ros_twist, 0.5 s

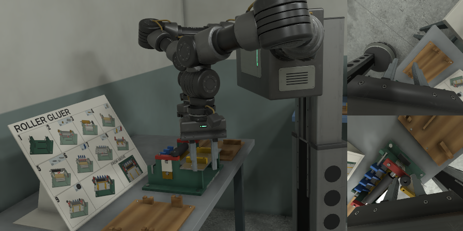R 329 -90 136, 0 0 -100, -89 -45 0, 34. L 390 401 187, 0 0 -100, 100 -9 0, 38. Base. Camera 570 1337 527, -12 -97 -21, -99 13 -7

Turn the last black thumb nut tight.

right_twist: {linear: {x: 0.000, y: 0.001, z: 0.000}, angular: {x: 0.00, y: 0.00, z: 2.10}}
right_gripper: {position: 0.034}
left_twist: {linear: {x: 0.000, y: 0.000, z: 0.000}, angular: {x: 0.00, y: 0.00, z: 0.00}}
left_gripper: {position: 0.038}
cmd_vel: {linear: {x: 0.000, y: 0.000}, angular: {z: 0.000}}
